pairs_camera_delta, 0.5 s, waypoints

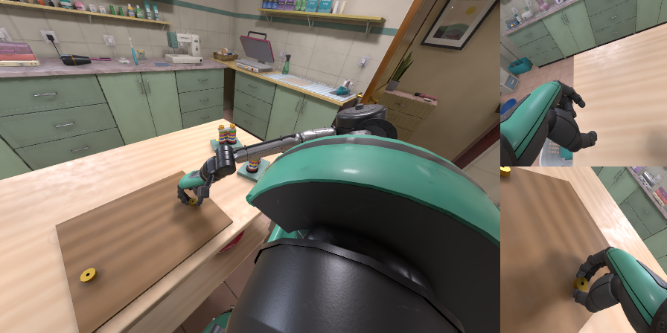R -193 118 564, -12 77 63, -97 -23 9, 19, tips 15 30 124, 24 64 125, 7 64 125, -10 40 59, -21 40 54. L -607 243 56, 1 61 79, 87 39 -31, 31, tips 15 -15 124, 15 -79 125, 6 -44 74, -10 -40 66, -21 -39 60. Base. Head -61 36. Camera 1295, 12 -77 -63

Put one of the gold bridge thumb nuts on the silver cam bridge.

R: position x=+41 y=-54 z=+0 rotation rx=+1.5 ry=-9.1 rz=-7.6 grip=-15 thumb thumb_x=+1 thumb_y=+16 thumb_z=-5 index index_x=-1 index_y=-9 index_z=-2 middle middle_x=-1 middle_y=-7 middle_z=-2 ring ring_x=-1 ring_y=+2 ring_z=-3 little little_x=+0 little_y=+2 little_z=-3 | L: position x=+0 y=+0 z=+0 grip=+1 middle middle_x=+0 middle_y=+0 middle_z=+0 ring ring_x=+0 ring_y=+0 ring_z=+0 little little_x=+0 little_y=+0 little_z=+0 | base forward=+0 left=+0 turn_left=+0.0 | head pan=+0.2 tilt=+0.0
